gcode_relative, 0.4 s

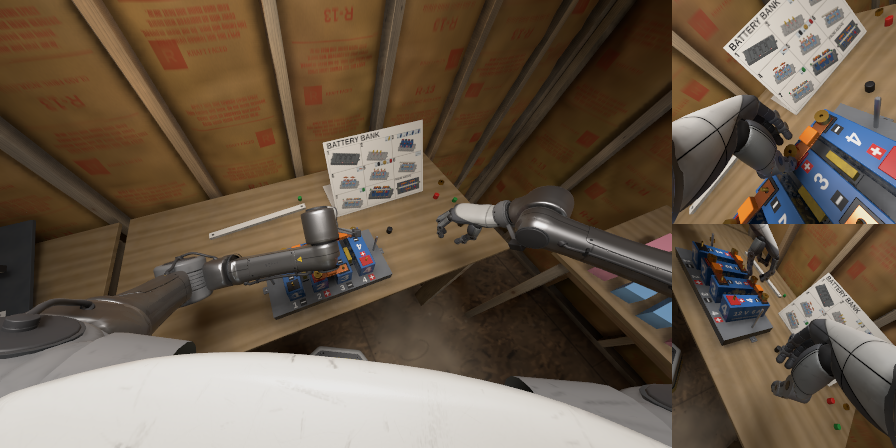R 505 -301 193, 1 0 -100, 55 83 1, 29, tips 15 28 134, 26 73 135, 7 73 135, -11 44 71. L 515 59 143, -1 -1 -100, -100 -9 1, 27, tips 15 -29 135, 26 -72 135, 7 -72 135, -11 -43 71. Base. Head 5 55. Camera 127 5 761, 57 5 -82, 9 -100 0

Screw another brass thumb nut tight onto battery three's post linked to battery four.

T1 G91 G1 X0.0 Y-0.1 Z0.0 A0.0 B0.0 C0.0 S28.5
T2 G91 G1 X-0.9 Y0.0 Z-12.0 A-0.1 B-0.2 C10.2 S16.2
T2 M100 (thumb) 0.8 -6.0 0.0
T2 M100 (index) -1.0 5.0 0.0
T2 M100 (middle) 0.0 5.1 -0.1
